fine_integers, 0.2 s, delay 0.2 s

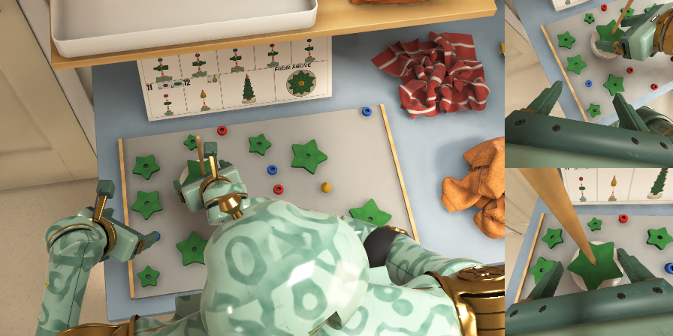R 470 91 82, 62 20 -76, 31 -95 0, 92. L 353 231 165, 40 -30 -86, -61 -80 0, 87. Base. Camera -66 71 1333, 39 -6 -92, -15 -99 0
47003,9070,8154,-28132,-4419,-10382,9203,35301,23077,16536,27316,-9220,7351,8710,0,0,0

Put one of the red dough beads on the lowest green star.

43391,3582,10135,-27640,-5652,-10188,9203,35423,15750,12587,25093,-12044,7724,2761,-1,1,0
